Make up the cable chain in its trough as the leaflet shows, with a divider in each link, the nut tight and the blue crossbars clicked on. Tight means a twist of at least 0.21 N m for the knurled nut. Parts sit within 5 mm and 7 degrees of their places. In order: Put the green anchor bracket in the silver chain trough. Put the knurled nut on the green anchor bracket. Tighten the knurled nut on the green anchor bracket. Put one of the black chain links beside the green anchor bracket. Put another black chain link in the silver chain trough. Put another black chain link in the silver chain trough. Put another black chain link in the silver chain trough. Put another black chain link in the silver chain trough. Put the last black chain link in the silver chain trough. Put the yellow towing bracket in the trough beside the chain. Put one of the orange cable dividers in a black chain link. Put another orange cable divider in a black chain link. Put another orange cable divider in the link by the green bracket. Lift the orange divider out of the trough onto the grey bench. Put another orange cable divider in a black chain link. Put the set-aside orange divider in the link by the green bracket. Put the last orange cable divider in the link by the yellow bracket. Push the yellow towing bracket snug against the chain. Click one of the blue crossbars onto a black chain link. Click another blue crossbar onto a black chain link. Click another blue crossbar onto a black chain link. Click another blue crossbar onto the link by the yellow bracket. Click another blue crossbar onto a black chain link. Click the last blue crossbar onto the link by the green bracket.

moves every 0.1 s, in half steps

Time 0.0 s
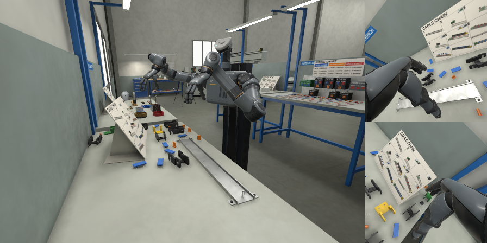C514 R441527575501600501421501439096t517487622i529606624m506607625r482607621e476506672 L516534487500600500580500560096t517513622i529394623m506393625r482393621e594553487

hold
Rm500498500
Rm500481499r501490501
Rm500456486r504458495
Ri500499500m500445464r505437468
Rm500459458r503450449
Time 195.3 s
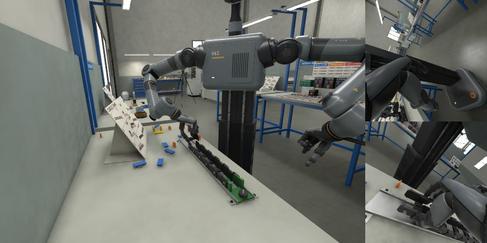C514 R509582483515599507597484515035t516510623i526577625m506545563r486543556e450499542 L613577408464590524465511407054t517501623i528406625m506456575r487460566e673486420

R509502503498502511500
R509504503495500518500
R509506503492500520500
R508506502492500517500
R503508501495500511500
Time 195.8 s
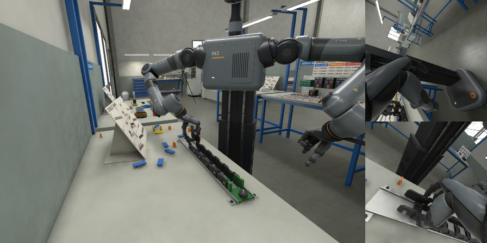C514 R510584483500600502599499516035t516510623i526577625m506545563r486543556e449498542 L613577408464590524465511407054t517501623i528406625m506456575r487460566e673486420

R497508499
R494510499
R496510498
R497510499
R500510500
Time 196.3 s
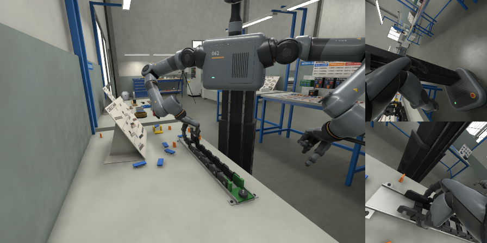C514 R510586483500600502599500515034t516510623i526577625m506545563r486543556e450499541 L613577408464590524465511407054t517501623i528406625m506456575r487460566e673486420

R500512500t506528496
R500512500
R500510500
R500510500501500502500
R500510500
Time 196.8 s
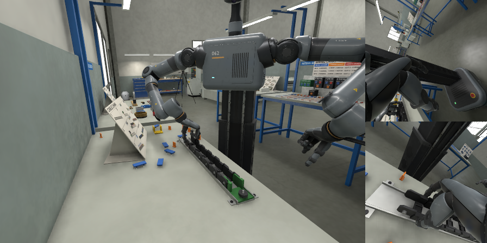C514 R510589483499600502599501516035t517510624i526577625m506545563r486543556e450502541 L613577408464590524465511407054t517501623i528406625m506456575r487460566e673486420

R500512500
R500514500
R498498501
hold
R499500498
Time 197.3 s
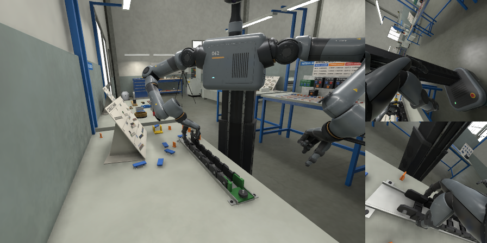C514 R510590483499600502599501516035t517510624i526578625m506545563r486543556e450502541 L613577408464590524465511407054t517501623i528406625m506456575r487460566e673486420

hold
hold
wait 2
R500496500501500494500
R501492502502500489500
R502494503504500488500
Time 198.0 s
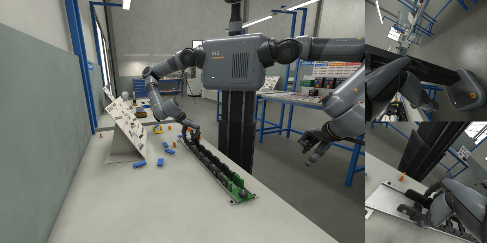C514 R510589483502600503599498516035t518510624i526577625m506545563r486543556e451502541 L613577408464590524465511407054t517501623i528406625m506456575r487460566e673486420

R502498503503500491500
R503502501
R503506501
R501508502
R500508500501500502500t503528496
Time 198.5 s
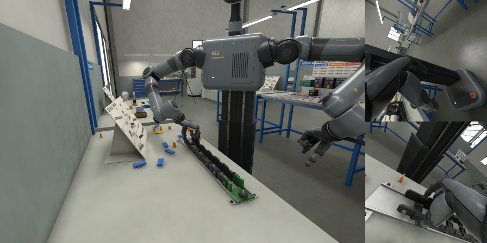C514 R510590483507600504598492516035t518510624i526577625m506545563r486543556e451503541 L613577408464590524465511407054t517501623i528406625m506456575r487460566e673486420

R500508500499500503500
R500510500499500506500
R497510499497500507500
R496512501497500507500
R496514501497500507500
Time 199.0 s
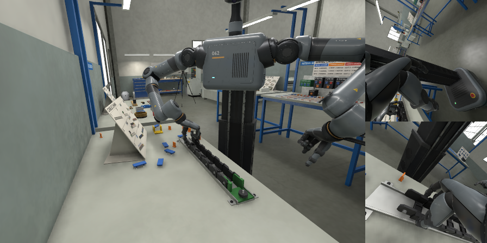C514 R510590483503600503599497516035t517509624i526577624m506545563r486543556e451503541 L613577408464590524465511407054t517501623i528406625m506456575r487460566e673486420

R497500499500500500500
hold
hold
hold
hold
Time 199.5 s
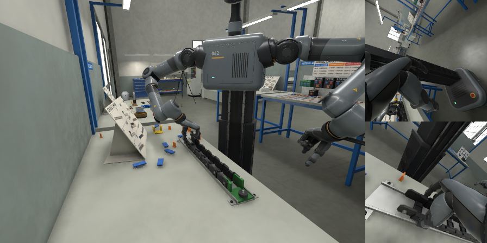C514 R510590483503600503599496516035t517509624i526577624m506545563r486543556e451503541 L613577408464590524465511407054t517501623i528406625m506456575r487460566e673486420

hold
R498500501499498506500
R499498503497496509500
R501496502496496512500
R500494500495498511500
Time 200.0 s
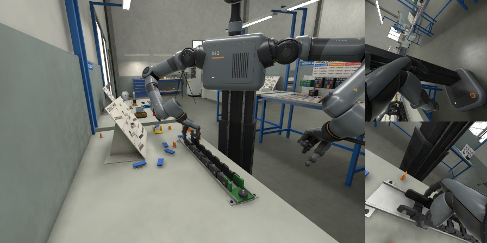C514 R510590484497600501598502518035t517509624i526577624m506545563r486543556e450502541 L613577408464590524465511407054t517501623i528406625m506456575r487460566e673486420

R499496498495500511500
R499498498497500509500
R496498498497500507500
R495502496
R496506498
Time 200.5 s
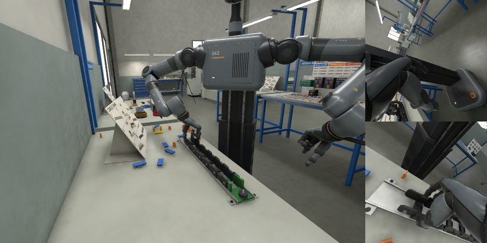C514 R510589483491600499598509518034t516510624i526578624m506545563r486543556e450502540 L613577408464590524465511407054t517501623i528406625m506456575r487460566e673486420

R496508498
R496510498500502500500
R496510498501502497500
R499510498502500496500
R500512500502500496500
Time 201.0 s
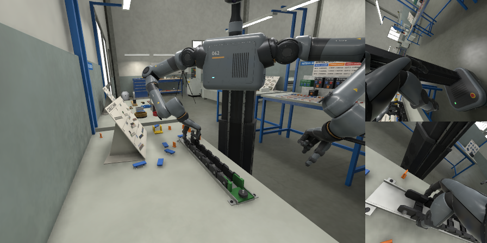C514 R510590483493600500598507518034t516510624i526577624m506545563r486543556e450503540 L613577408464590524465511407054t517501623i528406625m506456575r487460566e673486420

R500512500501500494500
R498500501500500500500
R498498501500500500500
hold
hold
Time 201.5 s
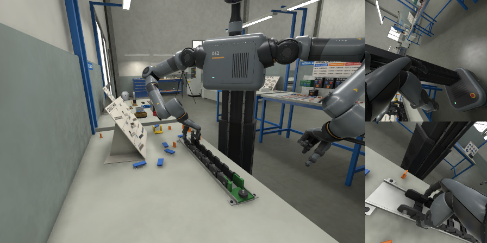C514 R510590483495600500598505518034t516510624i526578624m506545563r486543556e450503540 L613577408464590524465511407054t517501623i528406625m506456575r487460566e673486420

hold
hold
R500500500502502496500
R497498499504504488500
R496496501506504484500
R498496501505502487500
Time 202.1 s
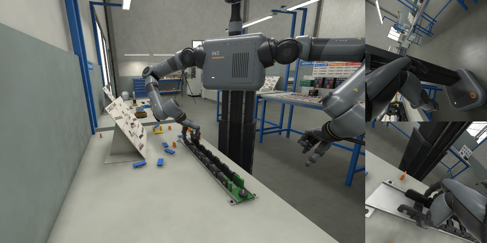C514 R510590483502600503599498516034t516510624i526578624m506545563r486543556e450502541 L613577408464590524465511407054t517501623i528406625m506456575r487460566e673486420

R503498501502500489500
R506498501502500492500
R504498502503500493500
R503502501
R503506501
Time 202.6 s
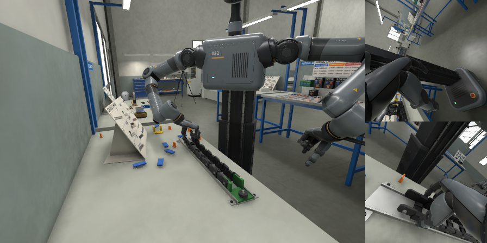C514 R510590483509600505598491515035t517510624i526577624m506545563r486543556e451503541 L613577408464590524465511407054t517501623i528406625m506456575r487460566e673486420

R504506502
R503508501500500500500
R501510502499500503500
R498512501499500506500
R500500500501500497500
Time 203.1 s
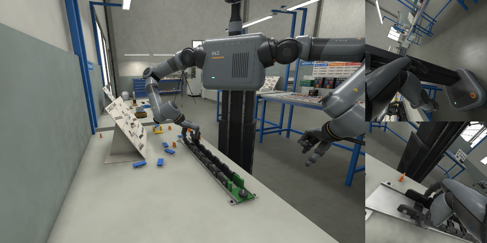C514 R510590483506600504599493515035t517510624i526577624m506545563r486543556e451504541 L613577408464590524465511407054t517501623i528406625m506456575r487460566e673486420

R500498500
hold
R500500500500500500500
hold
hold
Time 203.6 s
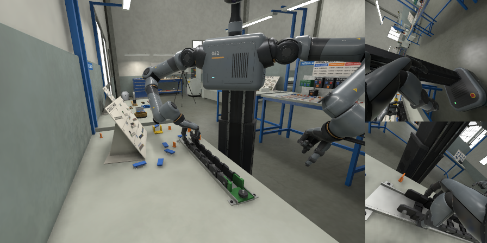C514 R510590483508600504598491515035t517510624i526577624m506545563r486543556e451504541 L613577408464590524465511407054t517501623i528406625m506456575r487460566e673486420

R503500501501498504500
R504498499499496513500
R504496499500496517500
R500496500499498513500
R496496498497500509500
